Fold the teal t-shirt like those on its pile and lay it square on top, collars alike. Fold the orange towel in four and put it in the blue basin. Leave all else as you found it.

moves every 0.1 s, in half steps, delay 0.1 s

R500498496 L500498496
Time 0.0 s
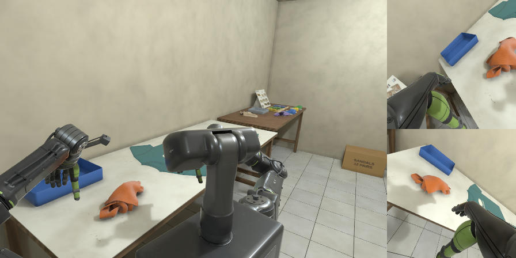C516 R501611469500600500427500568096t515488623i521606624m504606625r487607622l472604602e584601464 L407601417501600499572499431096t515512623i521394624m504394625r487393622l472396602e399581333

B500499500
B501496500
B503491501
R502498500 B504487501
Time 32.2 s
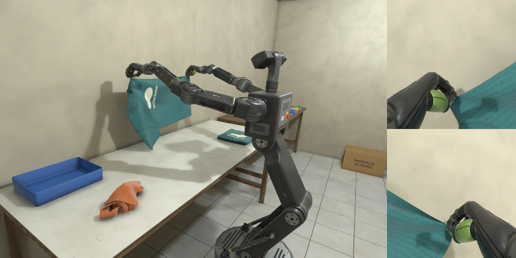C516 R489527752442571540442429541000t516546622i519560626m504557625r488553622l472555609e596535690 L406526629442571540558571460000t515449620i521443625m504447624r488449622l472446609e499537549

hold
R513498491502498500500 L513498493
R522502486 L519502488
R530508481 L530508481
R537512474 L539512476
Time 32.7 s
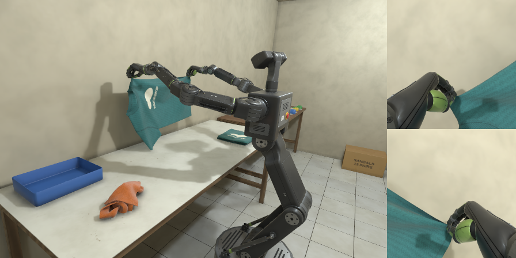C516 R492527751441570540442429540000t516546622i519560626m504557625r488553622l472555609e599537693 L408527628442571540558571460000t515449620i521443625m504447624r488449622l472446609e498538546

R546516469 L543516471
R548520467 L546520469
R548522467 L546522469
R546524469498498498500 L546524469
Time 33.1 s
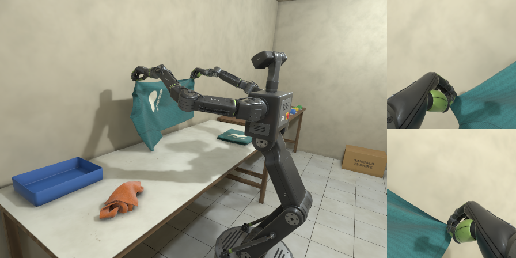C516 R501531745441570541442429540000t516546622i519560626m504557625r488553622l472555609e612542700 L417531622441570540558571460000t515449620i521443625m504447624r488449622l472446609e497543533

R543526471 L545524471
R543526471e549514511 L543526471498500498500
R543528471498500498500 L541530470e507512458
R543528471 L541530472498500498500
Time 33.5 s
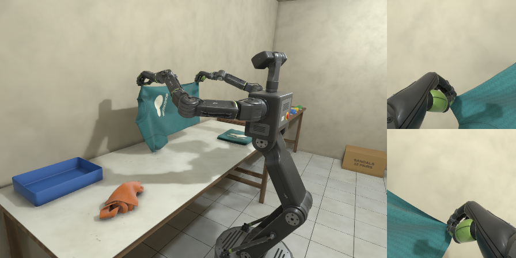C516 R511538738442571540441429540000t516546622i519560626m504557625r488553622l472555609e624546703 L426538615442571540559570460000t515449620i521443625m504447624r488449622l472446609e497548521

R541532472498500498500 L541530472498500498500
R539538474498498496500 L541536472
R539534474 L539536474498500498500
R539536472498500498500 L539534474
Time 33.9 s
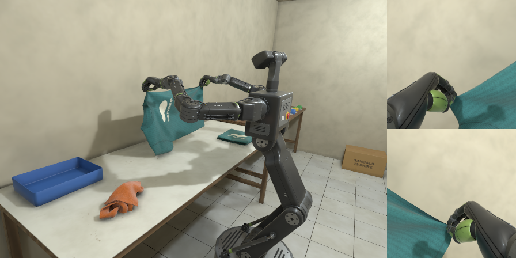C516 R519545732443572539440431540000t516546622i519560626m504557625r488553622l472555609e634550705 L435545609443572539560569460000t515449620i521443625m504447624r488449622l472446609e500552512

R539536472 L539534472498500496500
R537536474498500498500 L539536472
R537536474496500496500 L539536474498500498500
R537538474 L537538474496500498500
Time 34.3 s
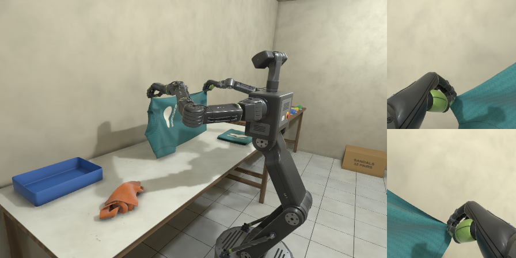C516 R528555726444574538439433541000t516546622i519560626m504557625r488553622l472555609e645554705 L444555603444574538561568459000t515449620i521443625m504447624r488449622l472446609e504556501

R539538474498500498500 L537538474
R539538474498500498500 L537538476498502498500
R537538474498500498500 L537536476498500496500
R537538476498500496500 L537536474
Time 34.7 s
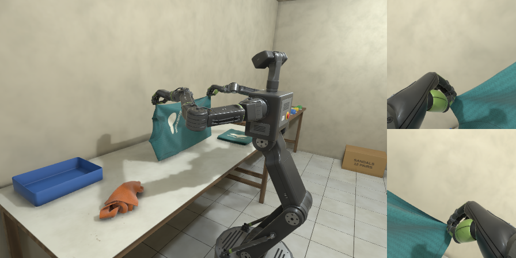C516 R537564720445575537438434542000t516546622i519560626m504557625r488553622l472555609e654557703 L452564598446575537562566458000t515449620i521443625m504447624r488449622l472446609e508558494

R537538476 L537540474498500498500
R537540476498500498500 L537540476
R535540476498500498500 L535540476498500498500
R535540476498500498500 L535540476496500498500
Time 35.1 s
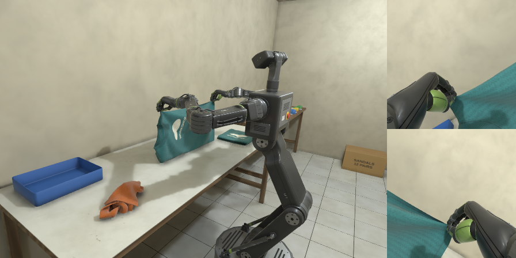C516 R543572716447576536437435543000t516546622i519560626m504557625r488553622l472555609e660558702 L459571593446576537563565457000t515449620i521443625m504447624r488449622l472446609e512558489

R535542476498500498500 L535540476496500498500
R535540478498498496500 L535540478498500498500
R530536479 L530538479498500496500
R526532481498500498500 L526532483
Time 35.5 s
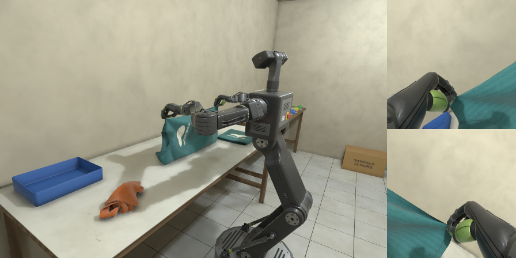C516 R551581711448578535435437543000t516546622i519560626m504557625r488553622l472555609e667558699 L467581588448578535564563456000t515449620i521443625m504447624r488449622l472446609e516559484

R520526486 L520524486
R515516492 L513516489
R509506495 L509508495
hold
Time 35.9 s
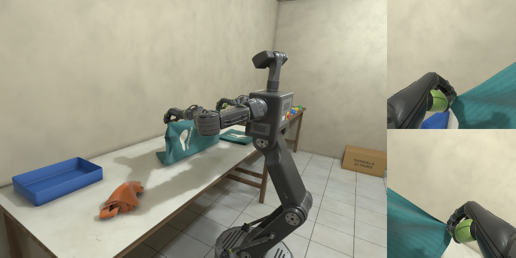C516 R554586708449578535435438544000t516546622i519560626m504557625r488553622l472555609e670558698 L470586585449578535565562456000t515449620i521443625m504447624r488449622l472446609e519558481

hold
hold
hold
hold
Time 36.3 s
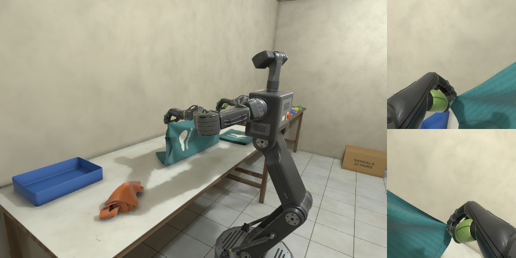C516 R554586708449578535435438544000t516546622i519560626m504557625r488553622l472555609e671558698 L470586585449579535565562456000t515449620i521443625m504447624r488449622l472446609e519558481

hold
R502498500 L500496498
hold
hold
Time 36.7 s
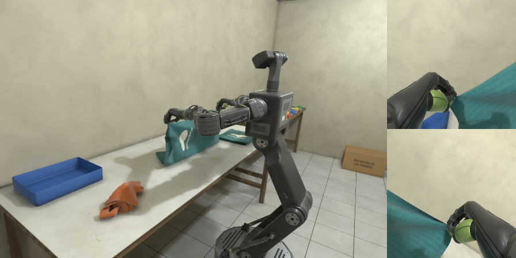C516 R554586709449578535435438544000t516546622i519560626m504557625r488553622l472555609e671558698 L470586585449579535565562456000t515449620i521443625m504447624r488449622l472446609e519558481

hold
hold
hold
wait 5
R506502497 L507504495
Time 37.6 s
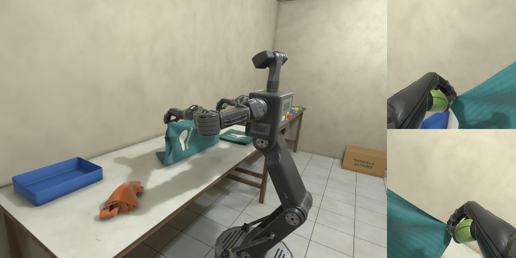C516 R554586709449578535435438544000t516546622i519560626m504557625r488553622l472555609e671558698 L470586585449579535565562456000t515449620i521443625m504447624r488449622l472446609e519558481

R511510491502500502500 L513512491502500502500
R520520486504500504500 L519520488504500504500
R526526485504500504500 L524526485503500506500
R530534481503500506500 L528532479503500506500
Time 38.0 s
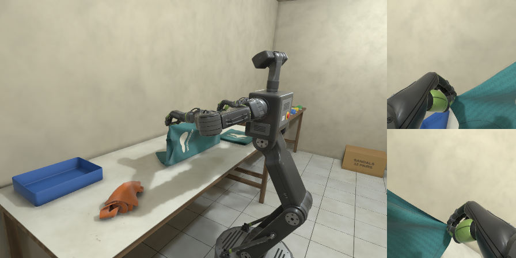C516 R557589707447577536436436543000t516546622i519560626m504557625r488553622l472555609e672558697 L473589584447577536564564457000t515449620i521443625m504447624r488449622l472446609e520558479

R532538479505500507500 L533536477505500507500
R535540476505500507500 L535538478505500509500
R535538476505500507500 L533540475505500509500
R535538478505500509500 L533538477505500509500
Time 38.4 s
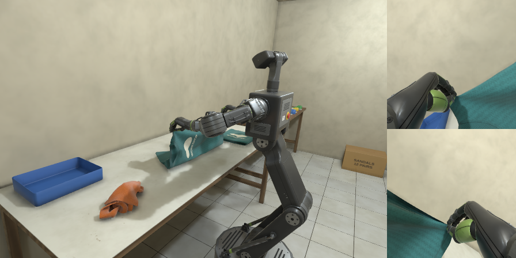C516 R564598702443573538440431541000t516546622i519560626m504557625r488553622l472555609e677558695 L479598579443573539560569459000t515449620i521443625m504447624r488449622l472446609e523558476

R533538477505500509500 L533538477505500509500
R533538477507500507500 L535538478505500507500
R535538476507500507500 L535538476505500507500
R535538476505500507500 L533538477503502506500
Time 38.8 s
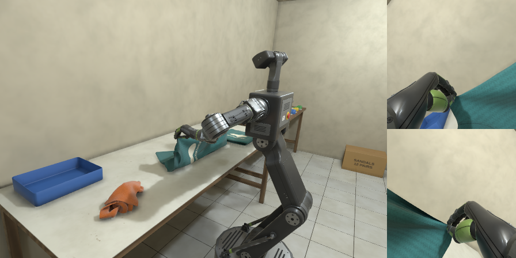C516 R571606697439567542444426537000t516546622i519560626m504557625r488553622l472555609e679559694 L487606574439567541556574462000t515449620i521443625m504447624r488449622l472446609e525559475

R533538477 L533538477502502504500
R533536477 L533536477
R533536475498500498500 L535534478498500498500
R533536475497500494500 L535534478496500496500
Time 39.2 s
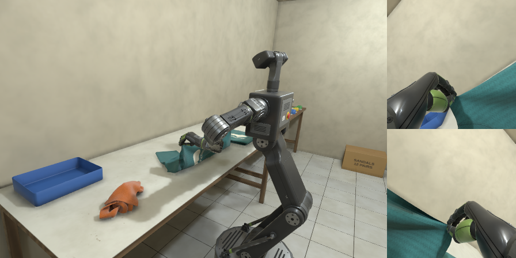C516 R578614692437565543446424536000t516546622i519560626m504557625r488553622l472555609e679561693 L494614569438566543554576463000t515449620i521443625m504447624r488449622l472446609e525561475

R535534478497500494500 L533536477497500494500
R535534478497500494500 L533536477497498494500
R533534477497500494500 L533534477497500494500
R533536477496500496500 L533534477494500495500t504481489
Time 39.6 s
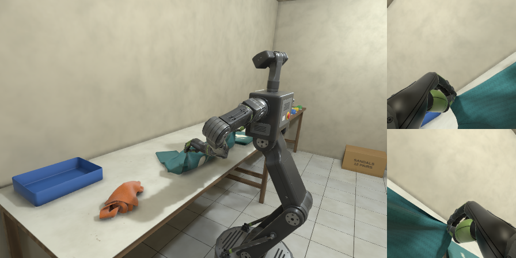C516 R586622687441569541443428538000t516546622i519560626m504557625r488553622l472555609e680562693 L501622564440569541557572462000t515448620i521443625m504447624r488449622l472446609e526563475

R535536478496500496500 L533536475494500495500
R535536478497500494500 L533536477497500494500
R533534477495498493500 L533534477497500494500e495510506
R533534477495500493500 L533534477495500493500
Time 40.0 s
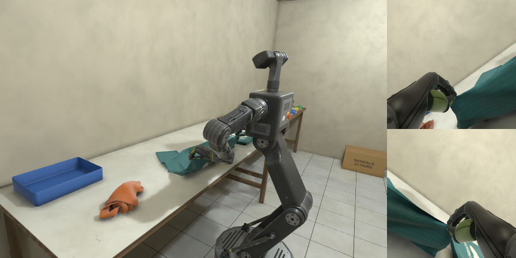C516 R594631681443573538439432541000t516546622i519560626m504557625r488553622l472555609e680564692 L510631558444573539560568459000t515449620i521443625m504447624r488449622l472446609e526566475

R532536479495500491500 L530536479495500493500
R530536479493500491500e494510501 L530538479493500491500
R530536479493500489500 L530536479493500489500
R530534479493500487500 L530536479491500487500
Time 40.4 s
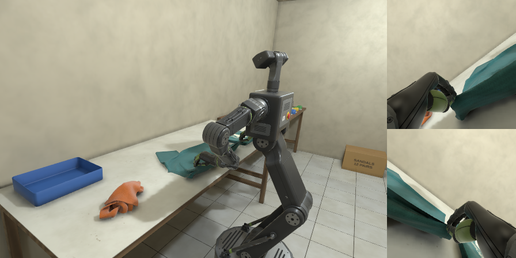C516 R600638677447577535436437543000t516546622i519560626m504557625r488553622l472555609e680566692 L516638554448577536564563456000t515449620i521443625m504447624r488449622l472446609e526568476

R532536479491500487500 L530536479491500487500
R530536479491500487500 L530536479491500487500
R530536479491500487500 L530536479491500489500
R528532481493500489500 L526532481493500489500
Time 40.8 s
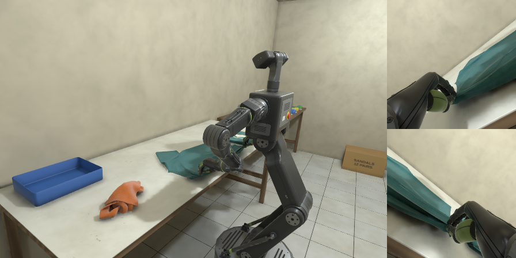C516 R608648672456585530430447547000t516546622i519560626m504557625r488553622l472555609e680569692 L524648548456585530570553452000t515448620i521443625m504447624r488449622l472446609e527571476

R524528485493500491500 L522526484493500489500
R517520488495500493500 L517520488495500493500
R511514493496500496500 L511514493496500496500
L504508496
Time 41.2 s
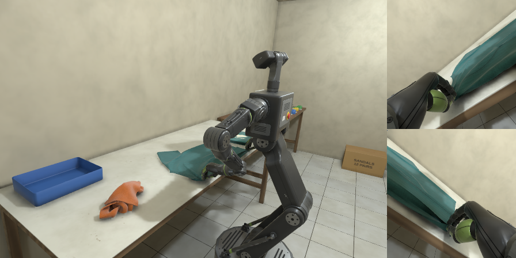C516 R612653669460588527427452549000t516546622i519560626m504557625r488553622l472555609e679571691 L528653546461588527572548450000t515448620i521443625m504447624r488449622l472446609e527573476

R502502498 L502502498
R500500500500500498500
hold
hold
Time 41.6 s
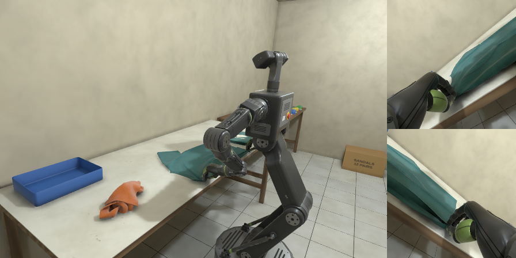C516 R613653669461588526427453549000t516546622i519560626m504557625r488553622l472555609e679571691 L528653545461588527573547450000t515448620i521443625m504447624r488449622l472446609e527573476

R500498500
hold
R498500500 L498500502
R498500502
L498500502
hold
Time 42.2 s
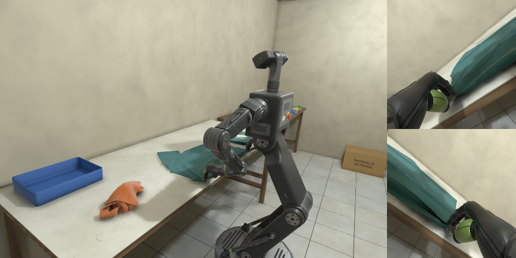C516 R612653669461588526427453549000t516546622i519560626m504557625r488553622l472555609e679571691 L528653546461588527573547450000t515448620i521443625m504447624r488449622l472446609e527573476

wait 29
Rt502515493i501487495m500497498r499505500l500504501 Lt502491495i499510496m500500499r499495501l500496501
Rt500493500i501502499m500508500r499511500l499513501 Lt500513503i500496499m500489501r499486501l499486501
Rt499476503i501513500m500513500r500516500l500515501 Lt500530505i500485500m500481502r500481501l500482501
Rt498472503i500515500m500514501r500517500l501516499 Lt500531505i500488500m500482502r501486499l499483500
